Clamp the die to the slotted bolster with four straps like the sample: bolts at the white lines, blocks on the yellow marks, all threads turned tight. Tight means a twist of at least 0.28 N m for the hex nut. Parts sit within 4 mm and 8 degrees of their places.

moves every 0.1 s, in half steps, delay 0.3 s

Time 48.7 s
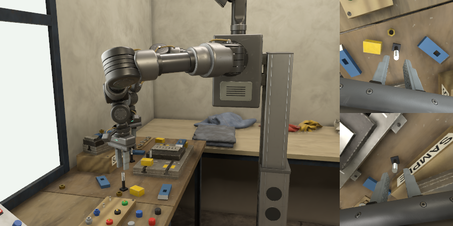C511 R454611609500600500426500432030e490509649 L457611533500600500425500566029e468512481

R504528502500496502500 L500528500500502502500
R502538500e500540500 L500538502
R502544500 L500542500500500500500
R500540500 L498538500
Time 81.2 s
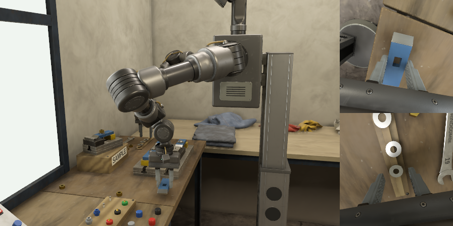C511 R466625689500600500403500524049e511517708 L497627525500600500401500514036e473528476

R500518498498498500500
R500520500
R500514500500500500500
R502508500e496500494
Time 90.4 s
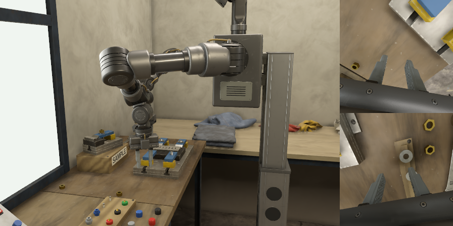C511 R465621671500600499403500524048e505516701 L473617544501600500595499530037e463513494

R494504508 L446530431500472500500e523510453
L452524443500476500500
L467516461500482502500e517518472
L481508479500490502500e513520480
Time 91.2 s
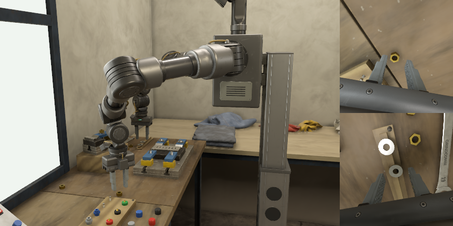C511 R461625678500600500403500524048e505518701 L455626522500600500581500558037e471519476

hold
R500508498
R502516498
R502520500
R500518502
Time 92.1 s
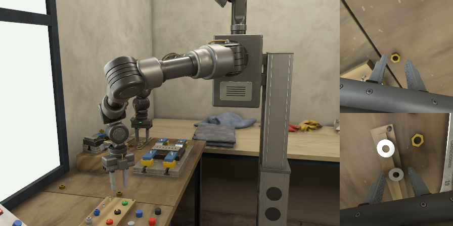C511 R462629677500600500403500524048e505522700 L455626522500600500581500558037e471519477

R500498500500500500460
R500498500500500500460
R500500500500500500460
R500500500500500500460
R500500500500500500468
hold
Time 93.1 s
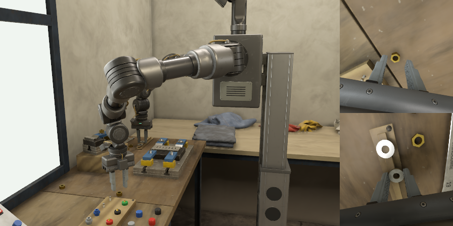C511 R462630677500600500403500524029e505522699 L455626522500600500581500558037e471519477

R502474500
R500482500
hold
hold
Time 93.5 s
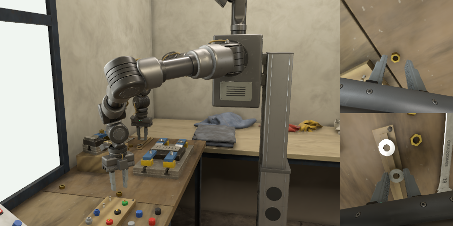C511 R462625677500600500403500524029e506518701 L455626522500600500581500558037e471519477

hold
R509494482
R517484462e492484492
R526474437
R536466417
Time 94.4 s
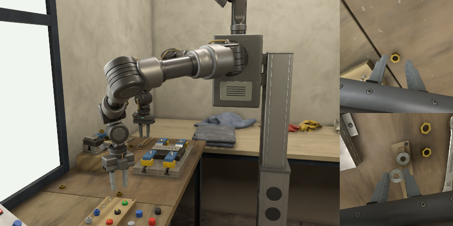C511 R468618662500600500403500524029e503513698 L455626522500600500581500558037e471519477

R537466409
R539468407
R539478405
R541490403
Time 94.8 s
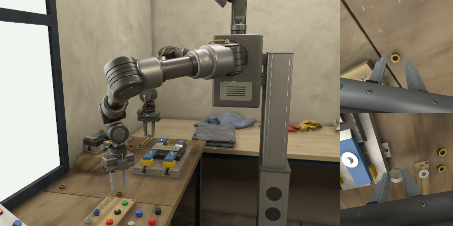C511 R476610642500600500403500524029e498510688 L455626522500600500581500558037e471519477

R541498405
R541498403e477504409
R541500405
R541500405
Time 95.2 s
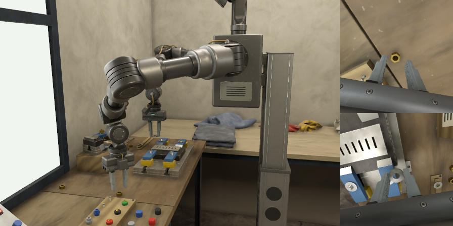C511 R485606621500600500403500524029e493510673 L455626522500600500581500558037e471519477

R543500403500500500500
R541498401
R537498409
R534498419
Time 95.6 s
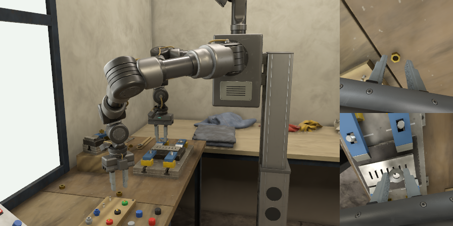C511 R494606600500600500403500524029e490512653 L455626522500600500581500558037e471519477

R526500441
R517500466
R508500484
hold
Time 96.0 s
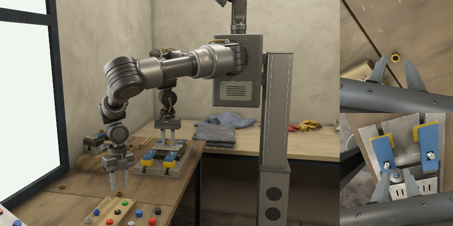C511 R501606581500600500403500524029e491514635 L455626522500600500581500558037e471519477

hold
hold
R504510512
R507522522
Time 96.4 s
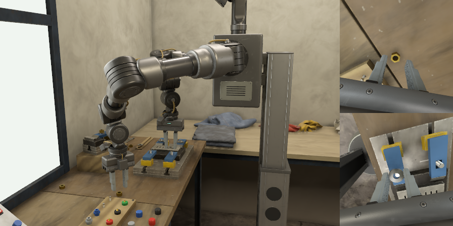C511 R503606578500600500403500524029e491514633 L455626522500600500581500558037e471519477

R504524518
R502520508e500506502
R500518502e502508492
R500516498
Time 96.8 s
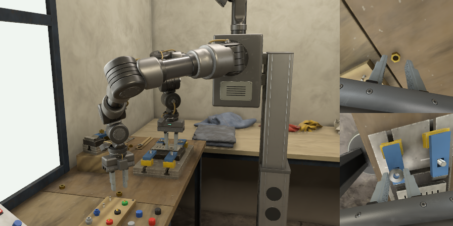C511 R504609581500600500403500524029e491517635 L455626522500600500581500558037e471519477

R500514500
R500510502
R500506502
hold
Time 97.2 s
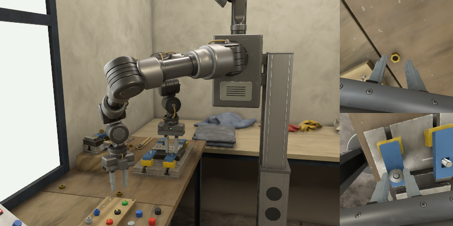C511 R504613581500600500403500524029e491519635 L455626522500600500581500558037e471519477

hold
R502500500502500500511 L500506498500496500500
L500514496500492500500
R500500500 L500522498500492500500
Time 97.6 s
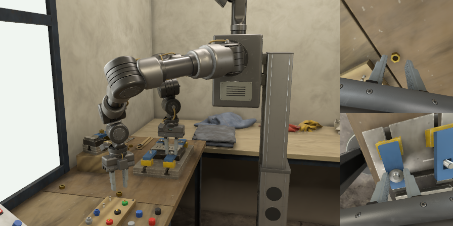C511 R504614581500600500403500524029e491520635 L455626522500600500581500558037e471519477

R500496500 L500526500
R500480500 L500520500
R498464502500498500500 L500510500500500500463
R490460512500486500500 L500504500
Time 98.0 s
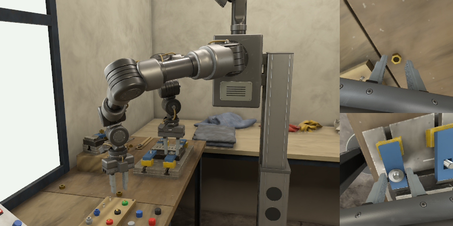C511 R504614581500600501403500524040e491519634 L455630522500600500579500562037e471522477

R479466527500468500500
R457484551500438500497
R440502572500414498500e494468568 Le500498500
R434510582500404498500e496470572 Le500498500
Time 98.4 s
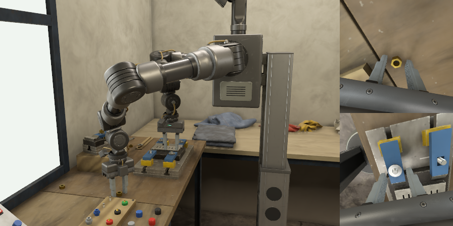C511 R502607583500600501401500516040e490513638 L455632521500600500579500562025e471523478

R432508584498400500500e500472572 L500498502
R432508584498398500500e504474564 L502488500
R432510582500400500500e504476554 L502478500
R432516580500400500500e505484542 L500472498
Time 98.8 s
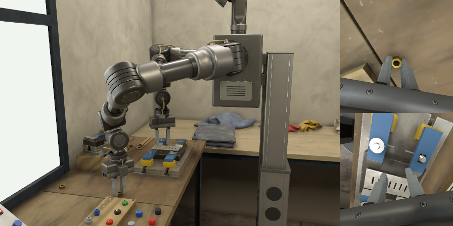C511 R490607598500600501411501454037e490507653 L455632522500600500579500562018e471523478

R434522580500400500500e505486536 L498472500
R436528580500400500500e505504540 L502486500
R434528578500402500500e505520536
R434534580500402500500e505532536 L500500500
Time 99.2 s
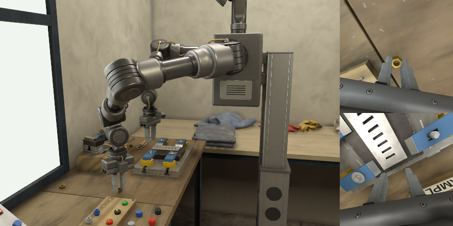C511 R475610616500600500466500406037e491503663 L455628521500600500579500562018e471520476

R436534576500404500500e507540534 Le500500502
R434532578500404500500e507546526
R436534578500404500500e506546516
R440532574500408500500e506546506
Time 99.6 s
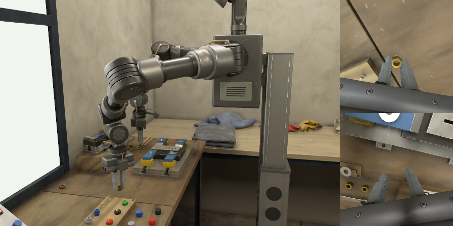C511 R461617633500600500537500407037e492509670 L455626522500600500579500562018e471519476

R446528566500416500500e506548498
R459520547500438502500e504538496
R475512529500462502500e502526494
R488504512500482502500
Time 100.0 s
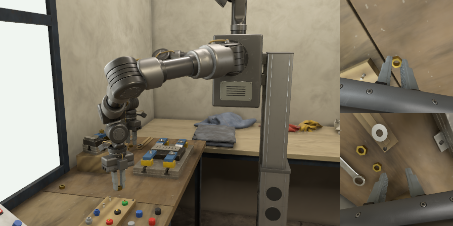C511 R447624650501600500588500452037e493519672 L455626522500600500579500562018e471519476

hold
hold
R500498498500500500500
hold
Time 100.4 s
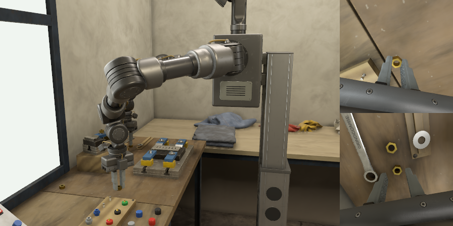C511 R443626655500600500597500475037e493522671 L455626522500600500579500562018e471519476

R500502500500498500500
R504508500500484498500e502512498
R506516498500472498500e504516496
R504524500500478500500e502520494
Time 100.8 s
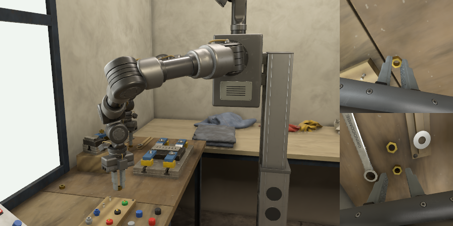C511 R443626655500600500597500475037e493522671 L455626522500600500579500562018e471519476

R500526500
R500522500
R500510500
R502504500
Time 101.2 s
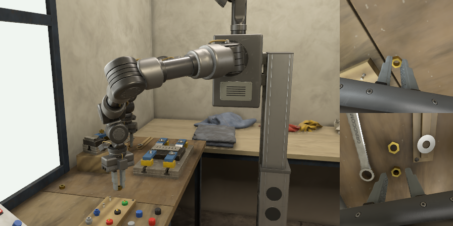C511 R443630655500600500599500490037e494527669 L455626522500600500579500562018e471519476

hold
R500500500500500500463
hold
hold
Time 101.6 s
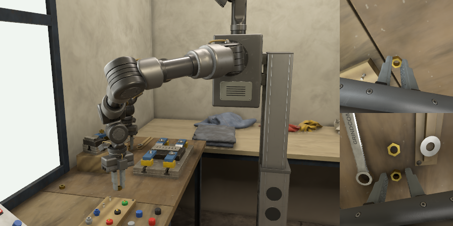C511 R443632655500600500599500490037e494528669 L455626522500600500579500562018e471519476

hold
hold
hold
R500498500
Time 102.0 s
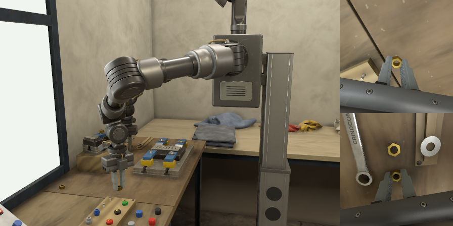C511 R443632655500600500599500490018e494528668 L455626522500600500579500562018e471519476

R500488500
R500478500
R500472500
R500472502
R502482502
hold
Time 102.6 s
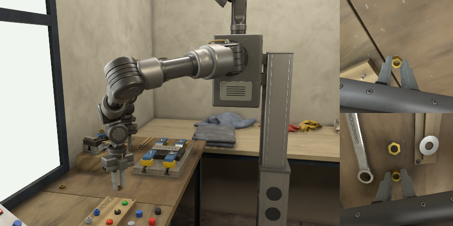C511 R443629655500600500599500490018e493525670 L455626522500600500579500562018e471519476

hold
hold
R518490490500486500500 L514492518500502500500
R537480481500470500500e505472534 L531484539500504500500
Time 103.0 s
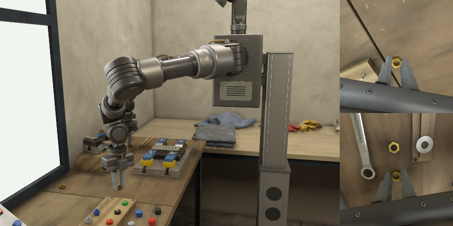C511 R443626655500600500599500489018e493523671 L455626522500600500579500562018e471519476

R563468470500452500500e507460546 L548476563500506500500
R581460462500440498500 L558470578500508500500
R589454458498434498500 L564466586500510498500
R591454455498432498500 L566466586500508498500e466488577
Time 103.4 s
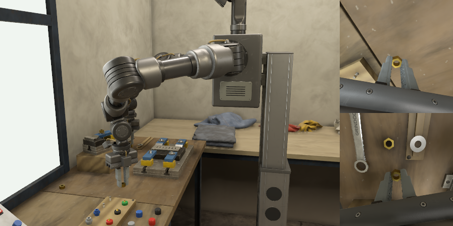C511 R451622651500600501599500510018e494518677 L460624529500600500580500560018e469519480

R591456453500430498500 L566468586500508500500
R589456456500432498500 L564468586500508500500
R585458458500434498500 L566468586500510498500
R577464462500442498500 L566468584500510498500
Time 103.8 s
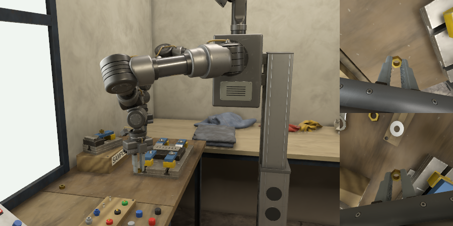C511 R469613641500600500582500557018e496506683 L474616548500600500584500554018e463517496

R559476470500456498500 L566468586500508500500e488480626
R536488483500472498500 L564470584500508500500e496478626
R516494494 L560474584500508498500e508474626
R504498498500496500500 L554480577500508498500e515466618
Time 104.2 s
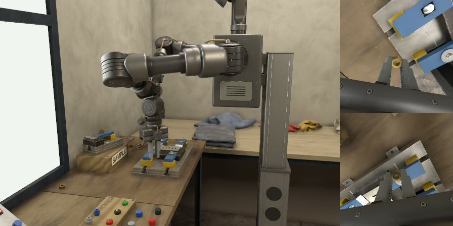C511 R486605633500600500551500586018e496498681 L489609566500600500587500549018e458514521

L542488555e512474588
L529494533500504500500e509492554
L512498516
hold
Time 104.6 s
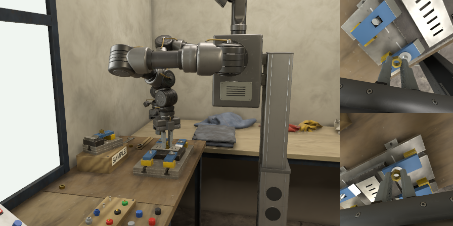C511 R488604632500600500545500589018e495497680 L501605582500600500590500544018e461508545

hold
hold
R512512496 L506512490
R522524491 L511524482
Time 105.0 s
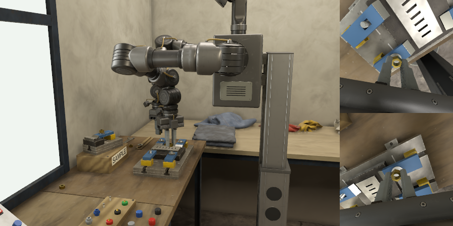C511 R487604632500600500546500589018e495497680 L502605584500600500590500543018e462508548

R518524492 L508524486
R506516496 L502516494
R500512500 L500512498
R500510500 L500510502
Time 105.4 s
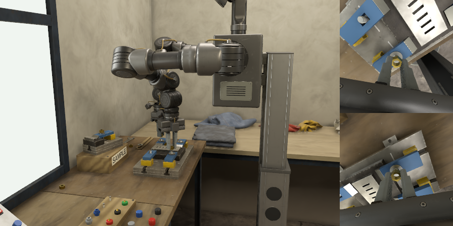C511 R490608631500600500546500589018e495501678 L504609581500600500590500543018e462512547

R500506500 L502506502
R500504500500508500500 L502506500500508500500
R500502500500548500500 L500506500500548500500
R500502500500592500500e502512512 L500506500500592498500
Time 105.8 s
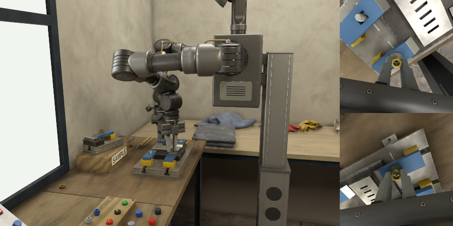C511 R490610631500600500546500589018e494502678 L504610581500600499590500543018e462514547

R500504500498612500500 L500506500500612498500
R500502500498616500500 L500506500500616500500e500494504
R500502500500614500500 L500506502500616500500
R500502500500618500500 L500506502500620500500
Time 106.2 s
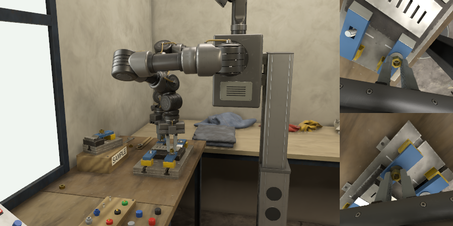C511 R490610631500600500586500550018e495505680 L503610581500600500599500488018e462514547

R500502500500616500500e502520506 L500506500500618500500
R500502500500616500500 L500506500500618500500
R500502500500614500500 L502504500500618500500e502498506
R500502500500616500500 L502504500500618500500
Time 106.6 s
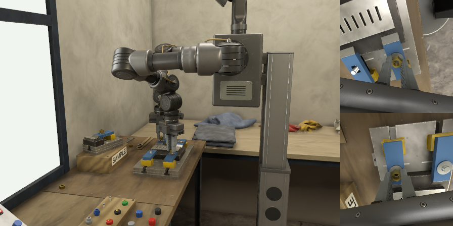C511 R490610631500600500594500467018e495509682 L503610581500600500555500417018e462512548

R500502500500618500500e504518510 L502504500500620500500
R500502500500614500500 L502504500500618500500
R500502500500614500500 L502504500500618500500e500494506
R502502500500616500500 L502504500500620500500
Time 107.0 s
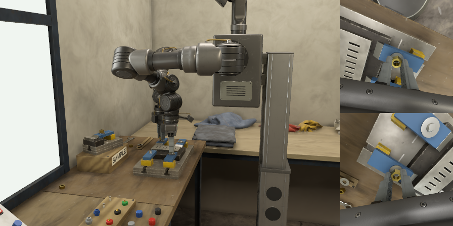C511 R490610631500600500536500407018e496513684 L503610581500600500471500404018e462511549

R502502500500616500500e502510504 L500504500500618500500
R500502500500614500500e498492496 L500504500500616500500
R502502500500616500500e498492496 L500504498500618500500
R502502500500616498500 L500504498500618500500
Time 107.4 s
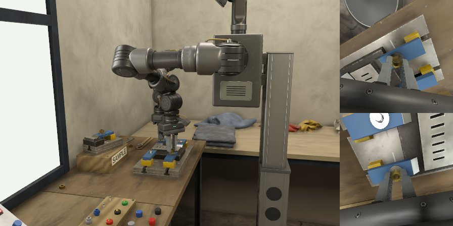C511 R490610631500600500453500412018e497516685 L504610582500600500408500460018e462510550

R500502500500616498500e500502500 L500504498500620500500
R500502500500614498500e498494496 L500504500500616500500
R502502500502616500500 L500504498500616500500
R502502498502618500500e500510498 L500504498500620500500e502496506
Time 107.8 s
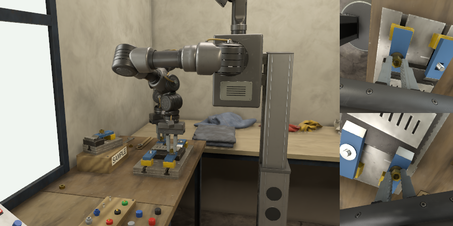C511 R490610631500600500402500479018e497515685 L504611582500600500411500545018e462509550

R502502500500616498500e500496500 L500504498500620500500
R500502500498614498500e500492500 L500504498500618500500
R502502500500616500500 L500504500500618500500
R502500498500608500500 L500502500500610500500
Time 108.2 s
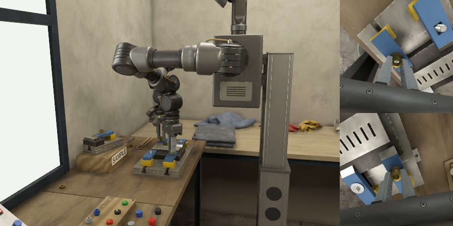C511 R490611631500600500421500561018e497515685 L504611581500600500477500597018e463508551

R500496498500568498500 L500498500500570500500
R500490500500524498500 L500492500500526500500
R502490500
L500494498
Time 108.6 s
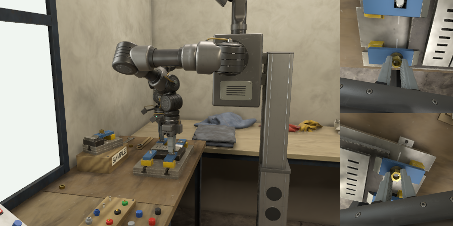C511 R490610631500600500480500598018e497517685 L504611581500600500547500588018e463507551

R502492500500500500500
hold
R500492500500500500512 L500494500500500500512
hold
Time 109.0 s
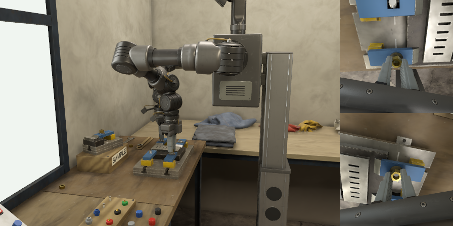C511 R490610631500600500482500598018e497517686 L504610581500600500549500587018e463507551

hold
L502494498
R502502500500492498500e498496496 L502500498500492500500
R502502500500450498500e496488494 L500502500500450500500e500498504
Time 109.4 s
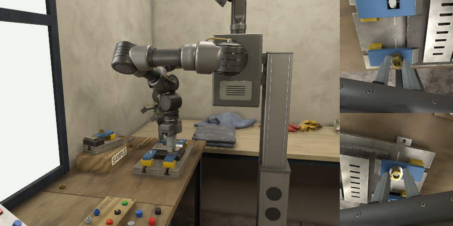C511 R490609631500600500482500598030e497516686 L504609581500600500549500587030e462506551

R500500500500404500500 L500502500500406500500
R500500500500384500500 L500500500500384500500
R502502498500382500500e496484492 L502500500500380500500
R500502498500380500500 L500502500500380500500
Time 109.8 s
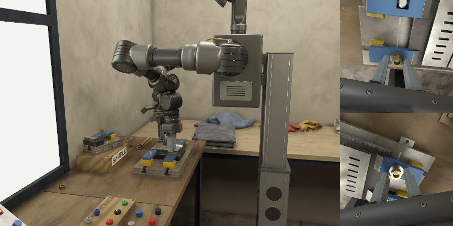C511 R490609631500600500448500586030e497514685 L504610581500600500515500599030e463506551

R500500500500378500500 L500502500500380500500e500504502
R500500502500378500500 L500502500500378500500
R500500500500382500500e494478492 L500500500500380500500
R500500500500382500500 L500500500500382500500
